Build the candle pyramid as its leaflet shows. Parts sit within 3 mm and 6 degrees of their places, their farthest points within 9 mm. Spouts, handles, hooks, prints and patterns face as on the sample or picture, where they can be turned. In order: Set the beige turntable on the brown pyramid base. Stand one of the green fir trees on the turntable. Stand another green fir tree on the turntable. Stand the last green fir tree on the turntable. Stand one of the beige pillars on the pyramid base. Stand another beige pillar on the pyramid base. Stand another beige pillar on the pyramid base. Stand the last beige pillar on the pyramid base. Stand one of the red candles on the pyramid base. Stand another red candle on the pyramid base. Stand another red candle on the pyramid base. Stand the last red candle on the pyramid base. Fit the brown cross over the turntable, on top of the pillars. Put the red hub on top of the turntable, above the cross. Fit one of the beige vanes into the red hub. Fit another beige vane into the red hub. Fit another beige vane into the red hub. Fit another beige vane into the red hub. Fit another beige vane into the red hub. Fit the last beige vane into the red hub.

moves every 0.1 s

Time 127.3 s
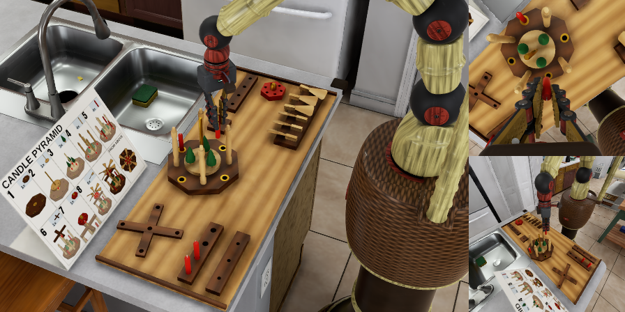C545 R483783583499600499589501546012e563648558

R506488551501494500500
R506503545501495500500
R505520536501495500500
R504533523501495500500
R502537511501495500500
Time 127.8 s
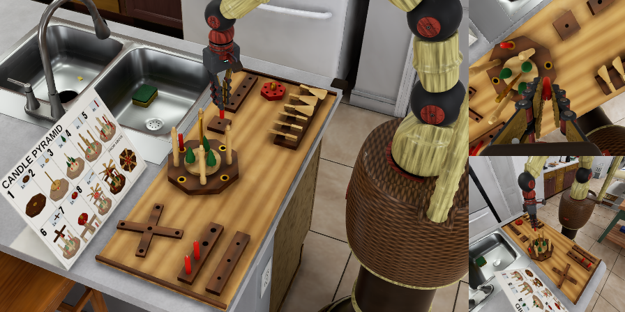C545 R486788604499600500583501555012e560652568

R502539502501495500500
R502538499501495501500
R502537499500496501500
R501535500500496501500
R501530500500497500500
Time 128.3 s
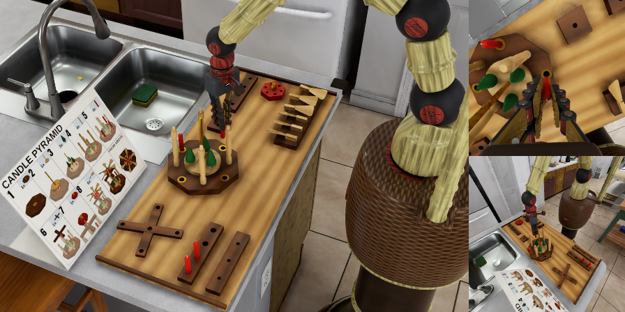C545 R486809605499600500578501562012e551663573

R501521499500498500500
R501509499500498501500
hold
hold
R502498500
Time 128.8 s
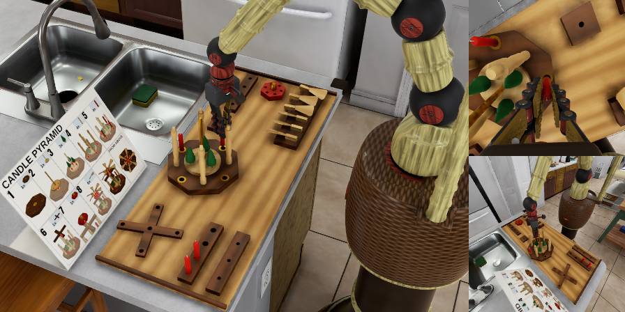C545 R486815605499600500577501564012e549666574

hold
hold
R501504501
R501508501
R501508500
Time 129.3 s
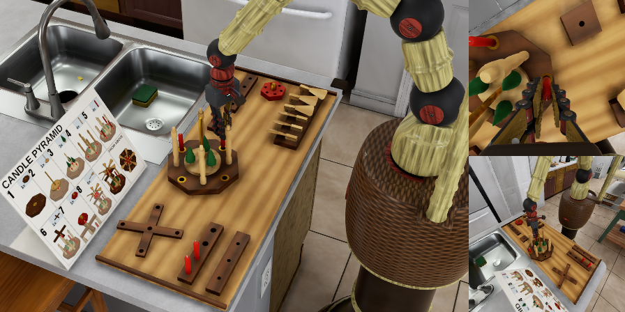C545 R486817605499600500577501564012e547667575

R501506500
R502506500
R502507500
R502508500
R502509500
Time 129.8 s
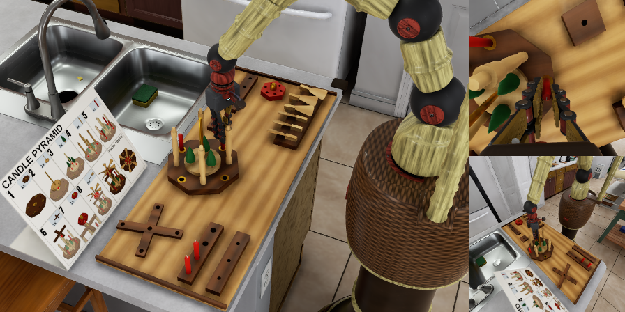C545 R486820605499600500577501564012e546670575

R502510500500500499500
R503510499
R503508499
hold
R503505499
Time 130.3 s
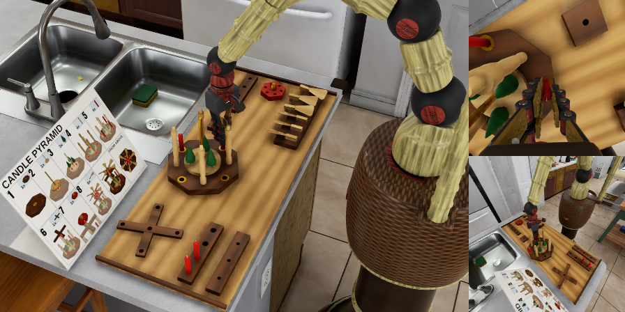C545 R486822605499600500577500564011e545671576

R502503499
R502501500500501500500
R502500500
R502500500500500501500
hold
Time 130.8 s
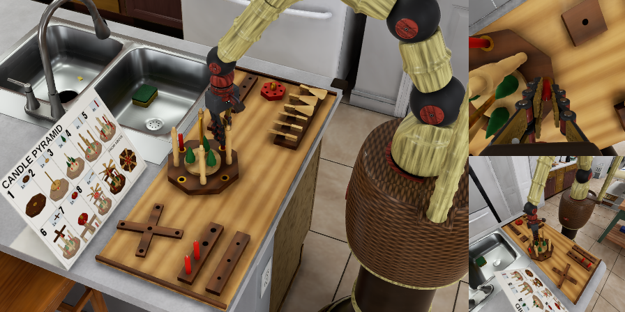C545 R486822605499600500577500564011e545671576

hold
R501498500
hold
hold
hold
R501498500500500500513
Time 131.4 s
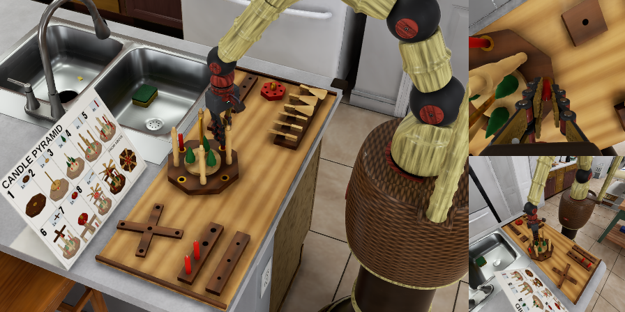C545 R486822605499600500577500564011e545671576

hold
hold
hold
hold
R502499500
R502498500
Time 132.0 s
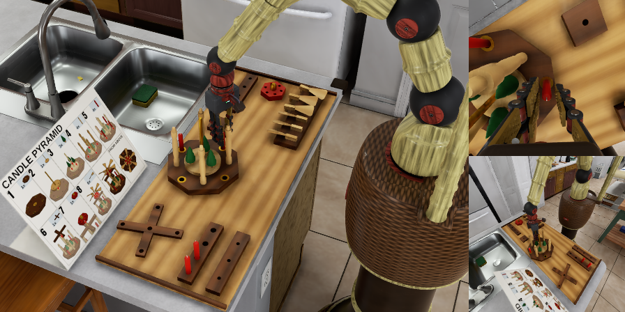C545 R486822605499600500577500564025e545671576

R502492500
R501484500500500500505
R501476500
R501469499500501500500
R501460499
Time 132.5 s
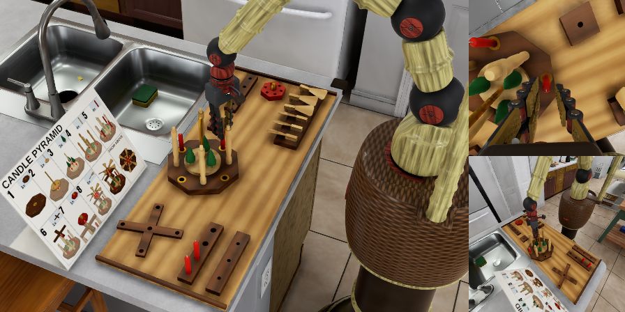C545 R486813605499600501577501563027e549665573

R501451499500502500500
R502447494500503500500
R503449487499503500500
R506462475499503499500
R508478463500503499500
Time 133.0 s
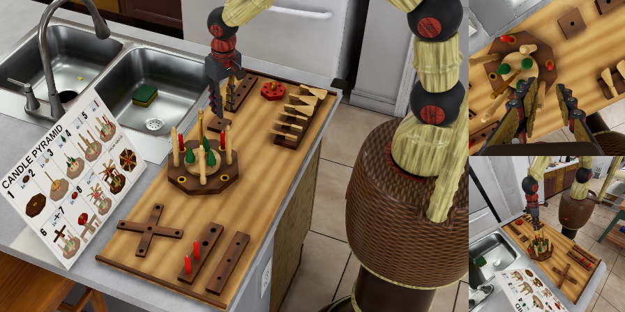C545 R487789599498600500580501560030e561651565

R509495453500503499500
R507505448
R504509447499503500500
R501510448499503500500
R498510448499503500500
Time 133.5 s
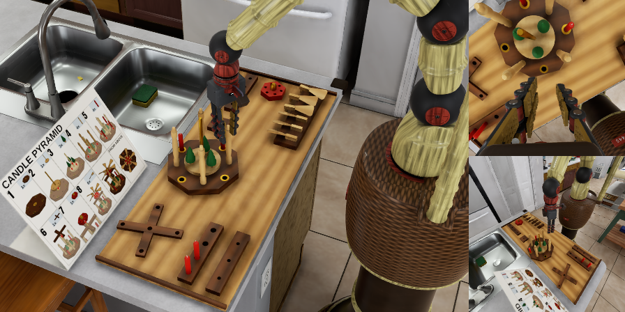C545 R489791571499600501583500556030e563648553

R495510448499503500500
R491509448499503500500
R489509449499503500500
R487510450499503500500
R486510450499503501500
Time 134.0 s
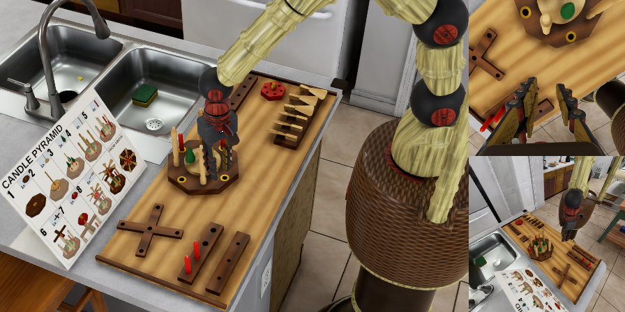C545 R483797543500600501586500551030e556652541

R484509450499503501500
R483509451
R483509451499502500500
R483510451499503501500
R483510451499503501500
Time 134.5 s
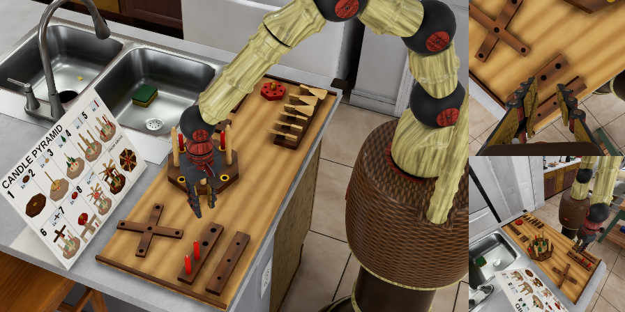C545 R473803516500600501589500546030e547659528

R483510452499503501500
R484511455499503501500
R486512460499502501500
R490512472499502500500
R495511484
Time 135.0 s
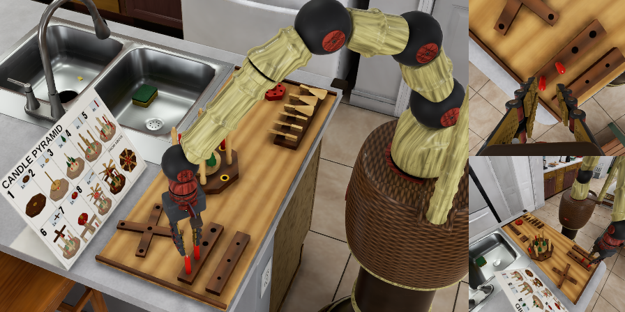C545 R464810493500600501591499542030e539669516

R498507493
hold
hold
R502497501500500501500
R501498501
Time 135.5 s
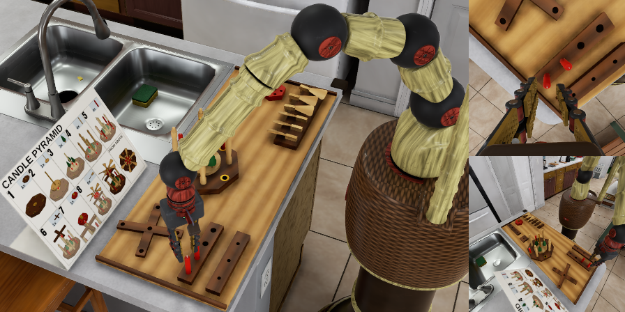C545 R463812491499600500591500542030e538671515

R501501500
R502507500
R503514500
R503520501
R502521501
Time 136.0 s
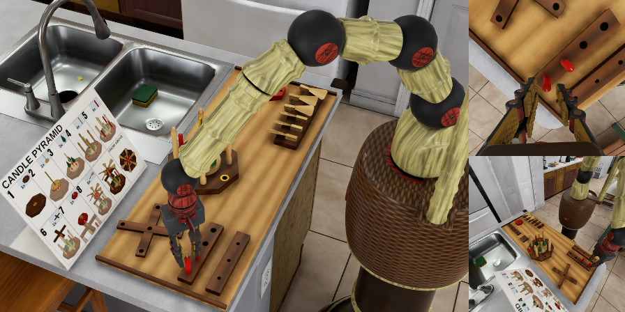C545 R464818491499600501591500542030e536675514

R502518501
R501510501
R502503501
R502499501
hold
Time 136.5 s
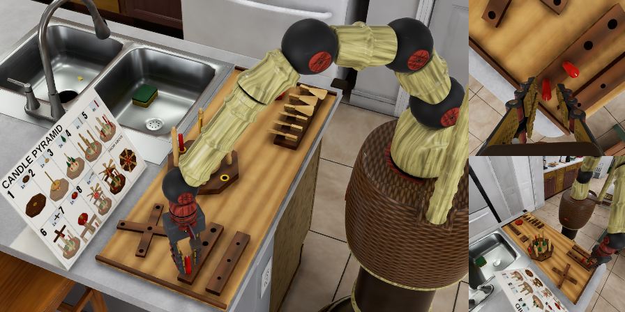C545 R464824491499600501591500542030e534678513

R502498501500500500470
hold
R501498500
hold
hold
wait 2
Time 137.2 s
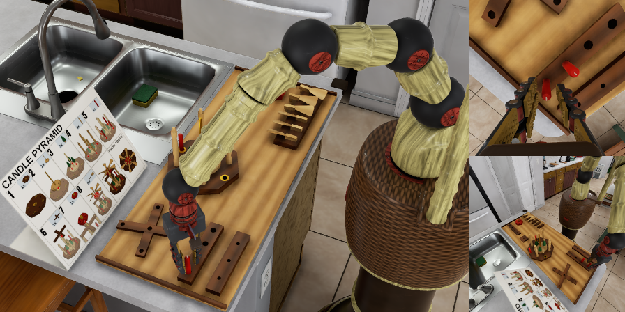C545 R464824491499600501591500542030e534678513

hold
hold
hold
hold
hold
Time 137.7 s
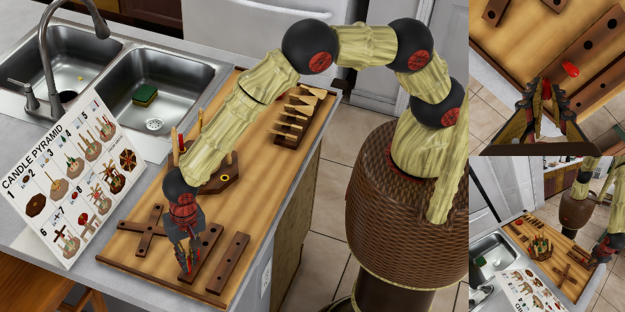C545 R464824491499600501591500542012e534678513

hold
hold
R501495501
R501486501
R501477503500499501500
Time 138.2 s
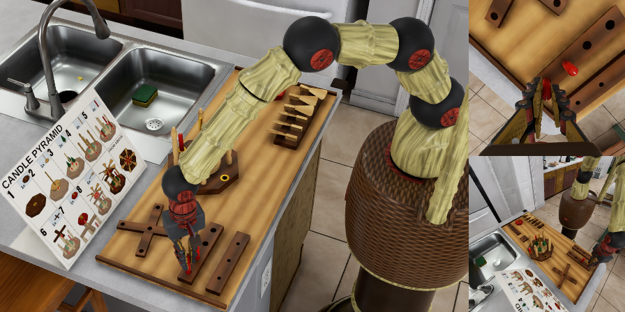C545 R464821491499600501591501542012e535677514

R500469509500495500500
R498469520500491500500
R494478535500489500500
R494490548500488499500
R497497554500487499500
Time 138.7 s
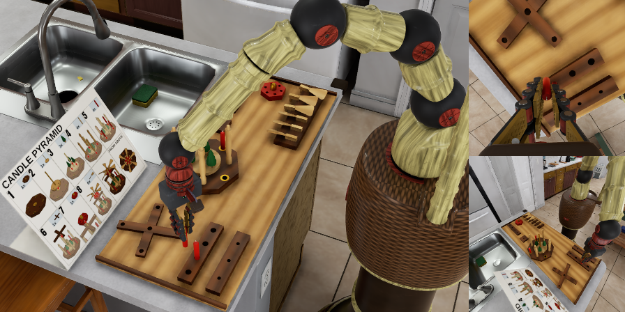C545 R461810508499600500581501558012e538669523

R503499555500487500500
R511499555500487501500
R517498554501487501500
R520498553501487500500
R522499552501486499500
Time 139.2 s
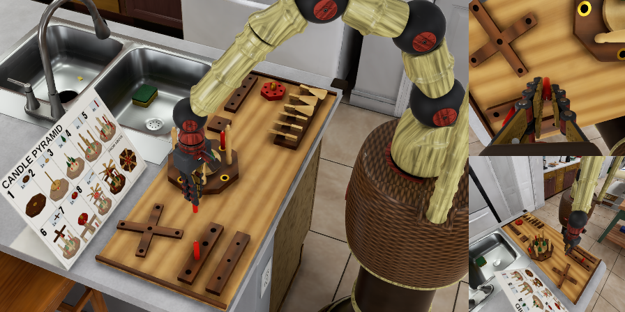C545 R467811535499600500567501575012e541665538

R523500551501486500500
R525499550501487500500
R527499549501487500500
R527500548501487499500
R525502544501488500500
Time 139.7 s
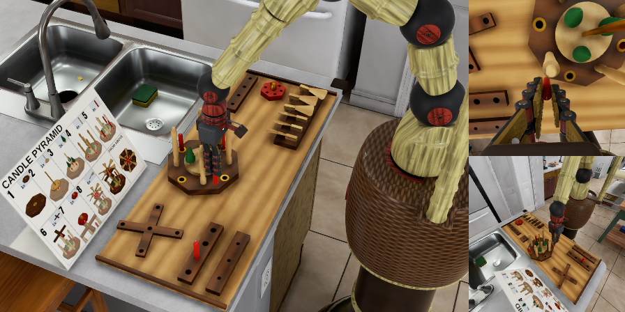C545 R482812564499600500544501590012e548661551

R520505537501490500500
R515508525501493500500
R508508514501495499500
hold
hold
